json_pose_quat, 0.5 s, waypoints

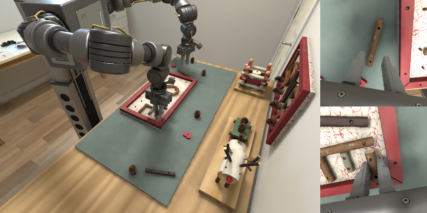R 490 -211 62, -1 -1 -100, 94 -33 -1, 14. L 566 225 92, 0 0 -100, -63 -78 0, 29. Base. Camera 619 -780 630, -15 72 -68, 98 21 0
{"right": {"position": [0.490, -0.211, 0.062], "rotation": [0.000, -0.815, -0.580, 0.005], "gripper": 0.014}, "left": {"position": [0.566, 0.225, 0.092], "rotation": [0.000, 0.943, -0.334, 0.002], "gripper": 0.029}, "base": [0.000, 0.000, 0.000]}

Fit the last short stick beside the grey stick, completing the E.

{"right": {"position": [0.490, -0.211, 0.057], "rotation": [0.000, -0.814, -0.580, 0.004], "gripper": 0.000}, "left": {"rotation": [-0.001, 0.943, -0.334, 0.002]}, "base": [0.000, 0.000, 0.001]}
